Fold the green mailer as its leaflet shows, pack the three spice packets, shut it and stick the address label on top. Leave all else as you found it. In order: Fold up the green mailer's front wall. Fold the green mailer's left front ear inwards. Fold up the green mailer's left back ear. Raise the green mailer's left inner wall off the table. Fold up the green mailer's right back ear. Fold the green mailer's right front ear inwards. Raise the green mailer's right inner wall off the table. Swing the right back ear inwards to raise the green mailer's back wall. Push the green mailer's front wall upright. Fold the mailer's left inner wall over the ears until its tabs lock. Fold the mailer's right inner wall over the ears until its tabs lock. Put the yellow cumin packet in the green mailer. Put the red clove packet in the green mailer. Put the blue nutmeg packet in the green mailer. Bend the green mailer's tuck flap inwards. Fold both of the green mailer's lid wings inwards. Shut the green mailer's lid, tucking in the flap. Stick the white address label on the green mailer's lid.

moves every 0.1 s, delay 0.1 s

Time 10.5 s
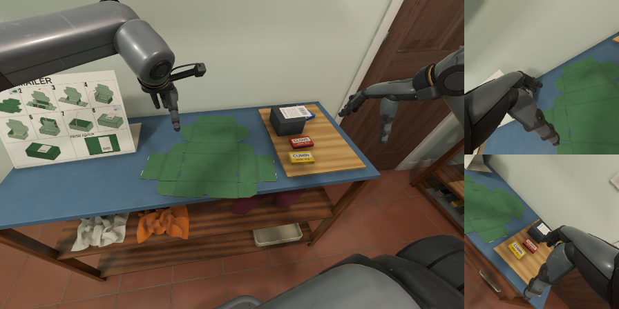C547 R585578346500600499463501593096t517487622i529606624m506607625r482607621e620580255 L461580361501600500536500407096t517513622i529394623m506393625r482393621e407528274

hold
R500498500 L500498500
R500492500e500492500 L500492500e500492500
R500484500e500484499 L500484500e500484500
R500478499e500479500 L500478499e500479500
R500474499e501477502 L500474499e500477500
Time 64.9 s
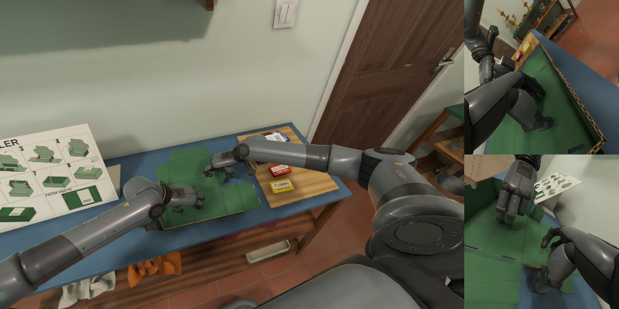C547 R485658365482598502402482508029t517515608i527578609m506544575r487540567e584583315 L464662334497598519405503468048t517486623i526421624m506422625r487460567e394592249

R476498496 Lt503495501
R477503497
R480508497t501500500 Lt503494501
R482511498 Li500502501
R485512499 Lt503495500
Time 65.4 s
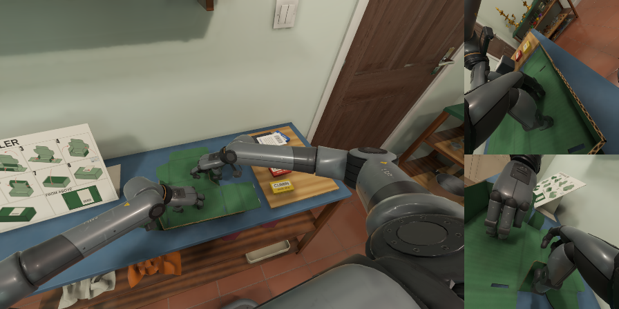C547 R474659362482598501402482508029t517515608i527578609m506544575r487540567e577586317 L464662334496598519405503468048t517485624i526421625m506422625r487460567e394592249

R492509500
R499503501 L497514498t503494499
R511493505 Li500502500
R523485508
R531486509
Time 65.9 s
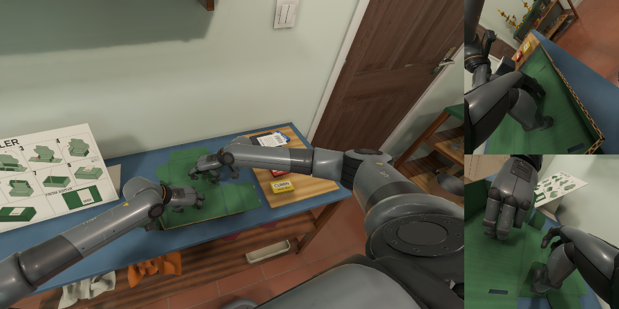C547 R477657363482598502402482508029t518515608i527578609m506544575r487540567e579585316 L464662334498598519405504468048t517485624i527421625m506422625r487460567e394592248

R532492509t499500500
R520497506 Li500503500
R507500503
R500502502499500499500e500496502
R499502502
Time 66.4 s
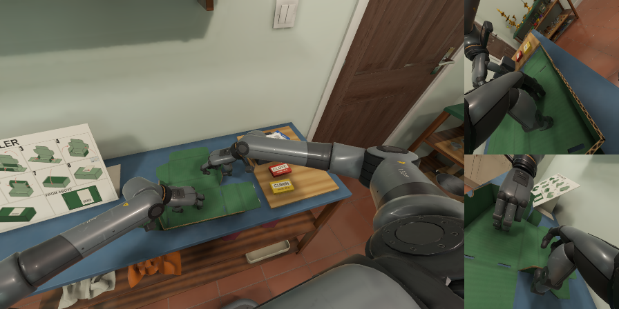C547 R486654365482598501402482508029t517515608i527578609m506544575r487540567e585582315 L464662334498598519405504468048t517485623i526421625m506422625r487460567e394592248

Li500503500
Lt503494500
R503500503 Li500504499
R522494507 Lt503493500
R542489511
R553494511
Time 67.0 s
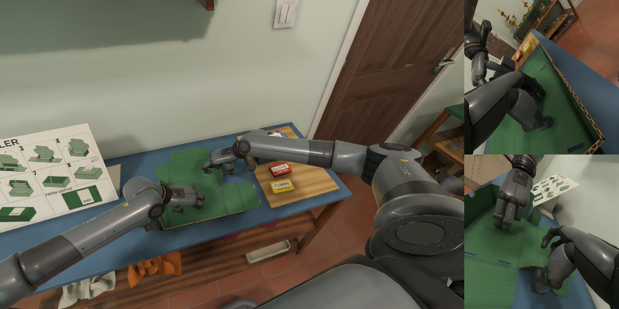C547 R493652366483598502402483508029t517515608i527578609m506544575r487540567e591578313 L464662334497598519405503468046t517484623i526422624m506422625r487460567e395592248

R553506504
R545519488e525493480
R535527471e524493479 Li500503501
R532531462
R528529464 Li500502501
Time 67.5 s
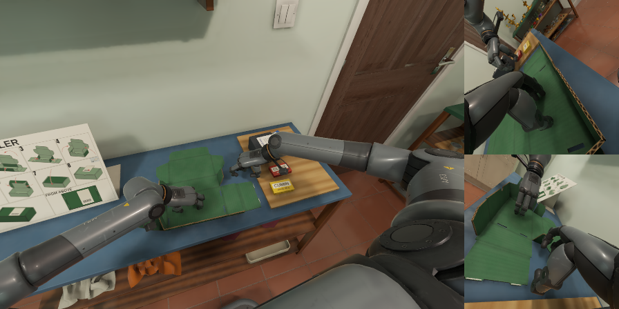C547 R517659359482598501402482508029t517515608i527578609m506544575r487540567e604575301 L464662334497598519405503468047t517485624i526422624m506422625r487460567e394592248

R517521479499500498500
R505513494
R500512500499500497500t501499500
R500514501499500497500 Li500501500
R500514501
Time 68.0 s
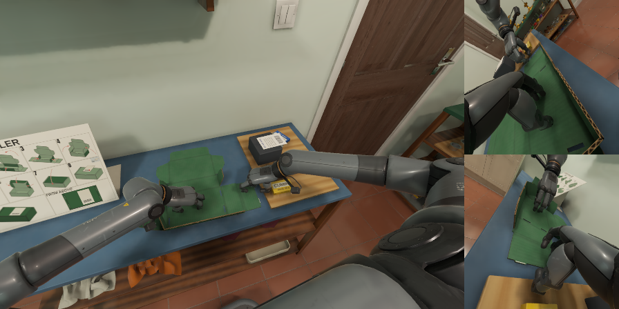C547 R523665352486599502401486508028t516516607i527578609m506544575r487540567e607574300 L464662335497598520405504468046t517484624i526422625m506422625r487460567e395592249

Rt502498501
Lt503495500
hold
R500512500
R497508499t501497501 Lt503496500
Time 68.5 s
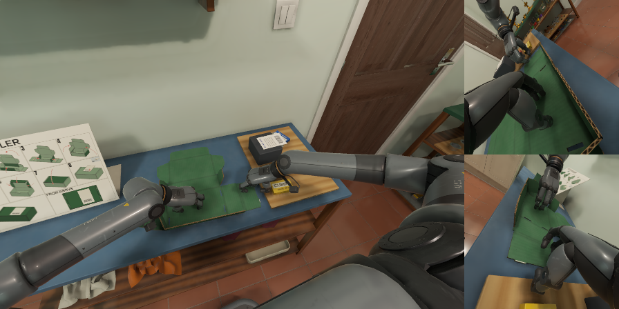C547 R523665352488599502401488508028t517516607i527578609m506544575r487540567e606574300 L464662335497598520405504468046t517484624i526422625m506422625r487460567e395592249

R493503498
R491503498t502497501
R491502499499500503500 Li500501500
R494498500500500505500t502500500
R497493501500500507500t501501500
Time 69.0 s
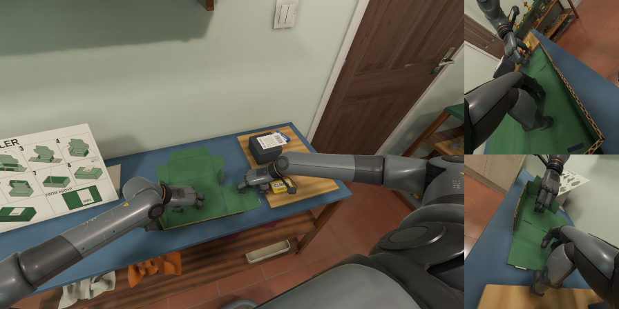C547 R520665350485599501402485508031t518513608i527578609m506544575r487540567e606574299 L464662334497598519405504468046t517485624i526422625m506422625r487460567e394592248

R499486502500500511500t500502500
R499479502501500514500t499502500
R495474500501500511500e508495491
R490471499500500507500e506488497 Li500501500
R485471499500500502500e503482504 Li500500501
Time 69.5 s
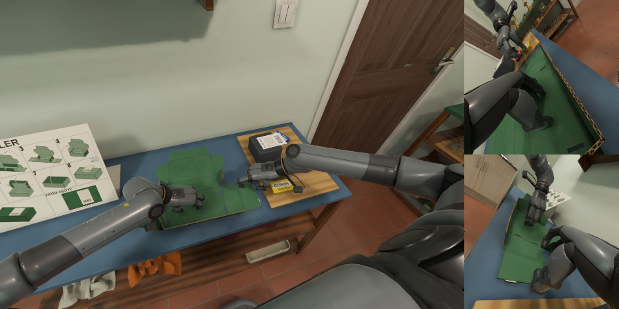C547 R517652350467594503406467508029t518515608i527578609m506544575r487540567e610572295 L464662334497598519405503468046t517485624i526422624m506422625r487460567e394592248

R482474499499500497500
R479476498499500494500
R481480498499500494500 Li500499500
R503493503499500495500
R526508508
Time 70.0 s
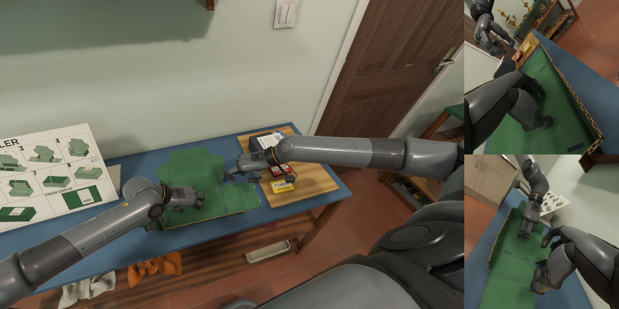C547 R511641348475597502404475508029t518515608i527578609m506544575r487540567e610562299 L464662334497598519405504468046t517484623i526422625m506422625r487460567e395592248

R532525509
R525538508500499502500 Lt503497500
R513545505500500506500
R503545502500500509500
R499529500500500506500e494526494
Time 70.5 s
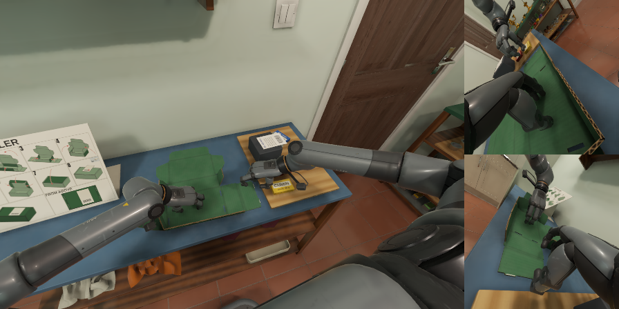C547 R521659351467595502406467508029t518515608i527578609m506544575r487540567e609577294 L464662334497598519405503468046t517485623i526422624m506422625r487460567e394592248

Li500499500
hold
Lt502496500
R500501502500500500500
Li500499501
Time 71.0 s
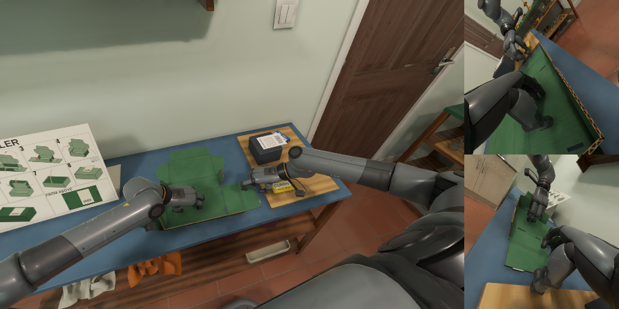C547 R521662351466594502406466508029t518515608i527578609m506544575r487540567e608579294 L464662334497598519405503468046t517485623i526422624m506422625r487460567e394592248

R500504502500500497500
R500507502499500491500
R501509503499500487500
R502509504499500486500
R502508503499500489500t499500499
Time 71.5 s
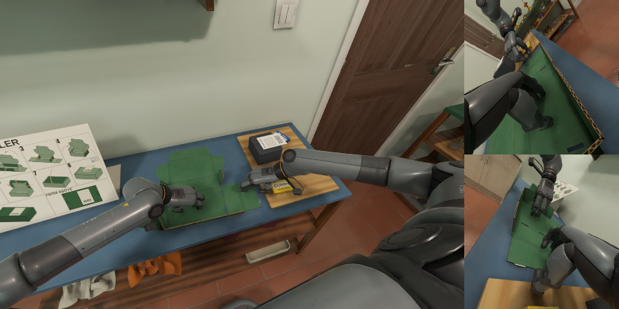C547 R522665351482598501402481508028t518517608i527578609m506544575r487540567e607574299 L464662334498598519405504468046t517485623i526422625m506422625r487460567e394592249

Rt499498500
Rt498498500
Rt498497500 Lt502497501
Li500498500
Rt498496500 Lt503498501
R500502502
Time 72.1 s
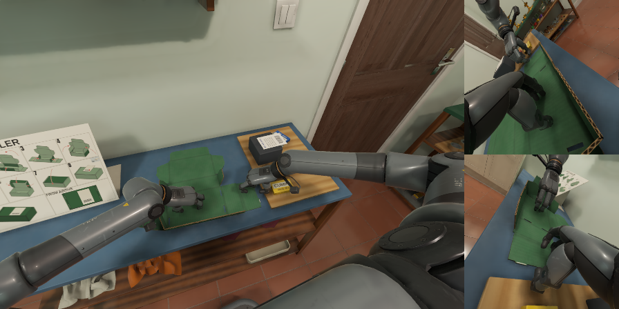C547 R523665351486599501401486508027t518517608i527578609m506544575r487540567e606572301 L464662334497598519405504468046t517484624i526421625m506422625r487460567e394592249

R498502502t498495500
R495502501
R494500501500500502500
R496496501500500505500
R498489501500500509500t501500500 Lt502499500i500498501
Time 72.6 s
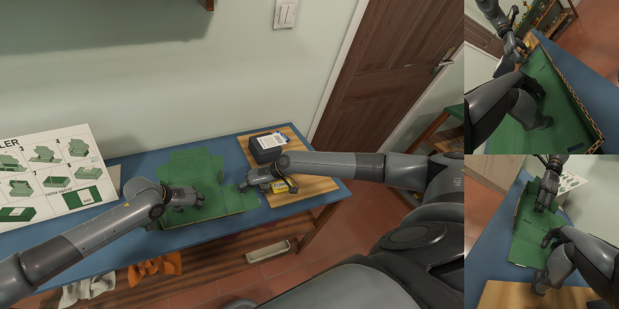C547 R521665351484599501402484508031t516513608i527578609m506544575r487540567e606573300 L464662334496598519405503468046t517484624i526422624m506422625r487460567e394592249

R499483500500500512500t501502500
R497477500501500513500e509499488
R494473500501500509500
R489471500 Lt502498500
R484473499499499499500 Li500496500
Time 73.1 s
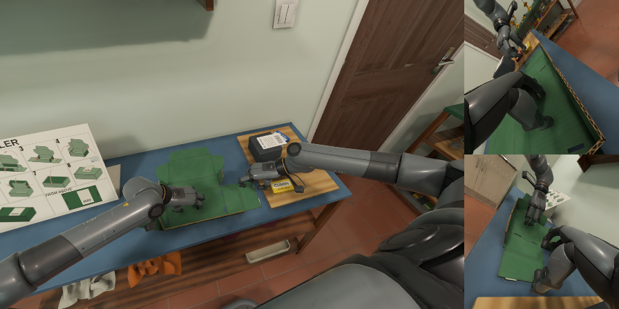C547 R518652350467594503406467508029t517515608i527578609m506544575r487540567e610570295 L464662334497598519405504468047t517485624i526423625m506422625r487460567e394592248

R480475498499499496500
R477477498499500494500
R491485500499500495500 Lt502498500
R517499506499500496500
R532516509e505499493 Lt502499500i500497501
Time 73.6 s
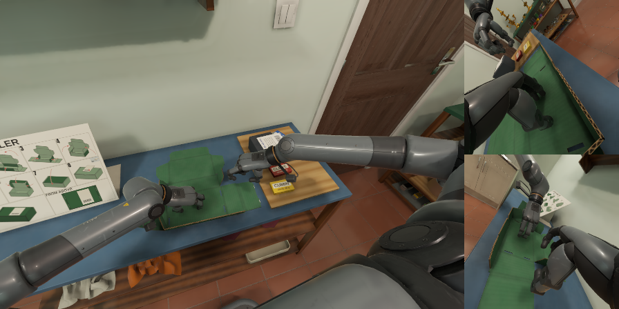C547 R513641349475597502404475508029t517515608i527578609m506544575r487540567e610561299 L464662334497598519405503468046t517484623i526421624m506422625r487460567e395592249

R530532509500500501500e503513493
R519542506500500505500e499528494
R507547503500500508500e495543492
R501538501500500507500e494538492
R500519501500501504500
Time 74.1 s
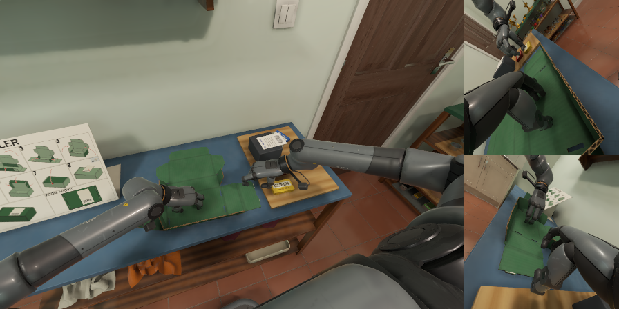C547 R523660351467594502406467508029t517515608i527578609m506544575r487540567e609576295 L464662334498598519405504468046t517485623i526422625m506422625r487460567e394592248

hold
Li500496500
hold
Li500496500
R499502502500499499500
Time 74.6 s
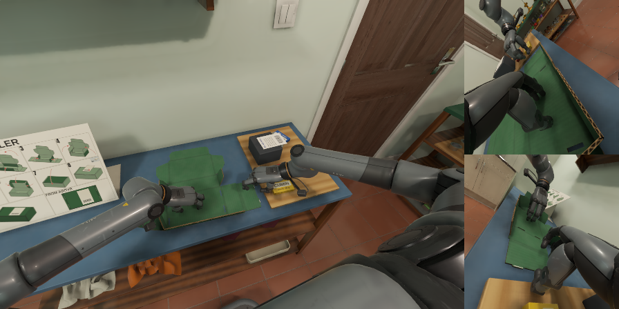C547 R523661351466594503406466508029t517515608i527578609m506544575r487540567e609577294 L464662334497598519405504468046t517484623i526422624m506422625r487460567e394592248

R500505502499499494500 Lt502499501i500496501
R501508502499500489500
R502509503499500486500
R502509504499500487500
R502507503499500491500 Lt502500500
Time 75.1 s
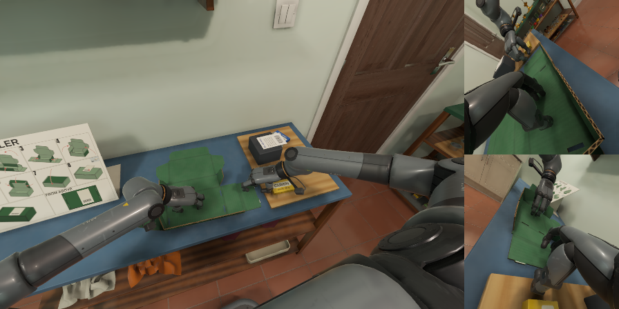C547 R524664351481598501402481508028t518516608i527578609m506544575r487540567e607572300 L464662334497598519405504468046t517484624i526422625m506422625r487460567e394592249

hold
Rt499498500
Rt499497500
R500503502
R497503501t499496500
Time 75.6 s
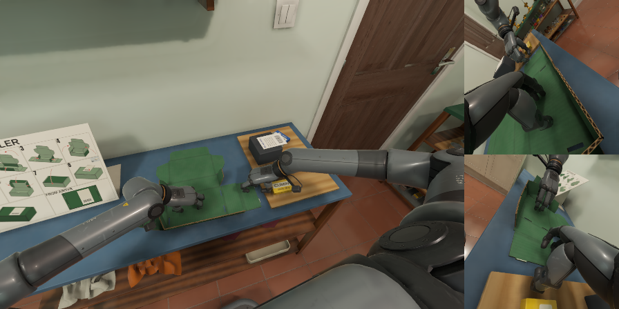C547 R524665351487599501401487508027t518517608i527578609m506544575r487540567e606571301 L464662334498598519405504468046t517484623i526422625m506422625r487460567e394592249

R493503500
R491503500500500501500t499497500 Lt502501501i500495500
R490503499t499498500
R493499499500500504500
R497493501500500507500
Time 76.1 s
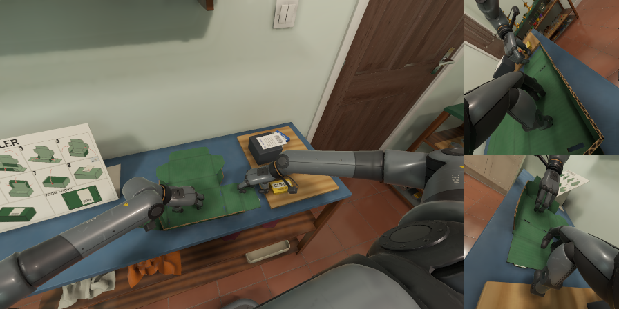C547 R520665350485599501401485508031t516513608i527578609m506544575r487540567e606572301 L464662334497598519405503468046t517485624i526422625m506422625r487460567e394592248

R500486501500500511500t501501500e507500491 Lt502501500
R499480501501500513500t501502499
R495475501501500511500
R491472499500500507500t500501500
R486471499499500502500 Li501494500
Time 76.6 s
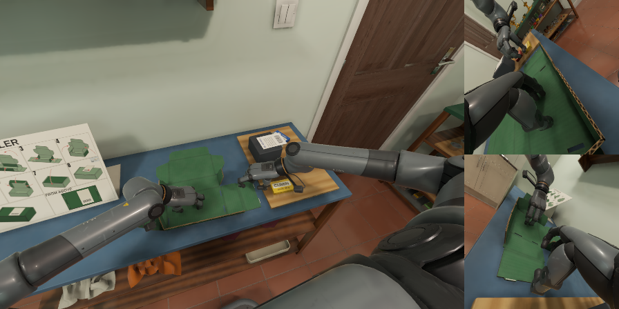C547 R518652350467594503406467508029t517515608i527578609m506544575r487540567e609570296 L464662334497598519405503468047t517485623i526422624m506422625r487460567e394592248

R483474498499500497500
R479476498499500495500
R481480498499500494500
R503492503499500495500 Li500495501
R527506508500500497500e505492494
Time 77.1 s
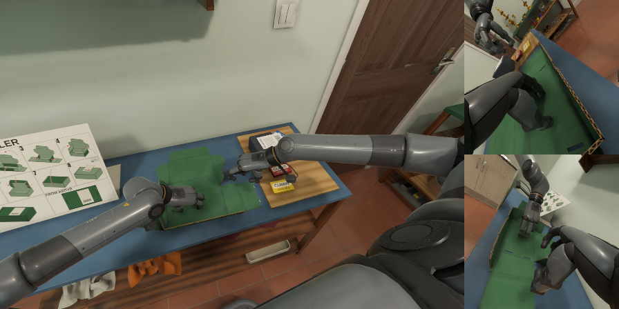C547 R512641349475597502404475508029t517515608i527578609m506544575r487540567e609560300 L464662334497598519405503468046t517484623i526421624m506422625r487460567e395592249

R533524509500500500500e505505492
R526537508500500503500 Lt502502501
R513545504500500506500
R504544502500500508500
R500530501500500506500
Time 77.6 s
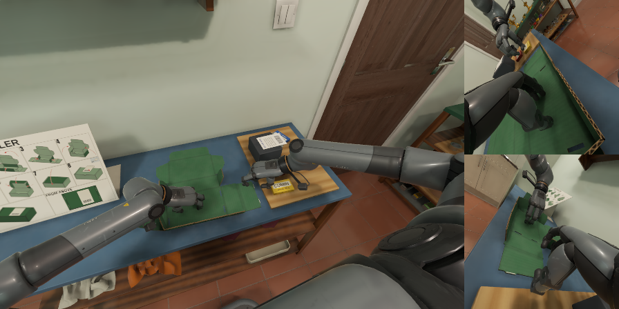C547 R523659351468595502406468508029t517515608i527578609m506544575r487540567e609574296 L464662334497598519405503468047t517485624i526422624m506422625r487460567e394592248

hold
hold
Li501494501
hold
hold
hold
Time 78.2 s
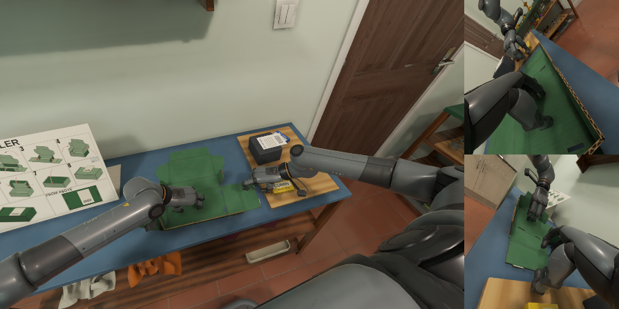C547 R523662351466594503406466508029t517515608i527578609m506544575r487540567e608576295 L464662334497598519405504468046t517485624i526422625m506422625r487460567e394592248

Re501511492 Li501493501
Re501521485
Re500525482
R500502502e498526481
Re495528480 Lt502502500
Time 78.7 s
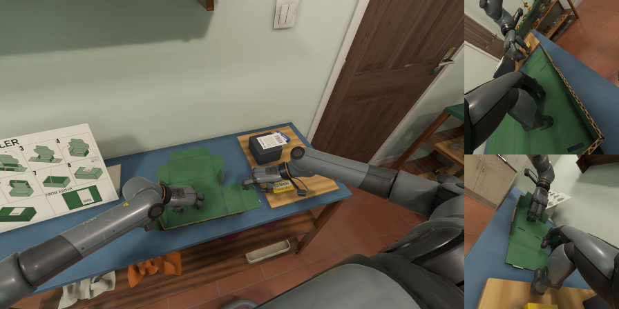C547 R522661351466594503406466507029t517515608i527578609m506544575r487540567e608586288 L464662334498598519405504468046t517485624i526422625m506422625r487460567e394592248

R499492500500504499500e501514482 L499513498i501493500
R496474497500509499500e514487487 L499510498
R493468495500513498500e519470494 L497509498
R492478494499514498500e516469498 L495509497
R491487492499514499500e511475499 L492509497
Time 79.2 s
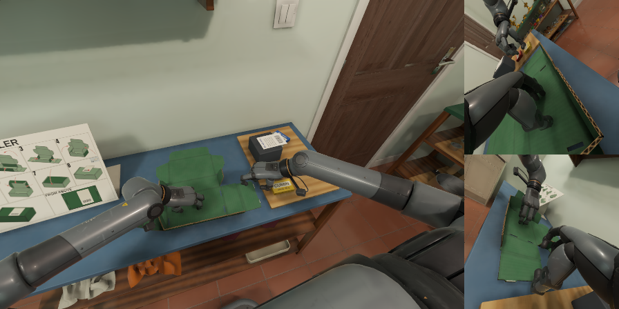C547 R520651349469595508408468523029t517515608i527578609m506544575r487540567e614580282 L463662334498598519405504468046t517483623i527420625m506422625r487460567e394591248

R490490492500514500500e508488492 L491509496t502505501
R488492488500514500500e503514477 L490509496
R486494485500514500500e496541460 L489509496t501509501i500501500
R487496486500515500500e486554451 L487509495t501512501
R487498484501517500500e475557444 L485509495t500513501i500504500
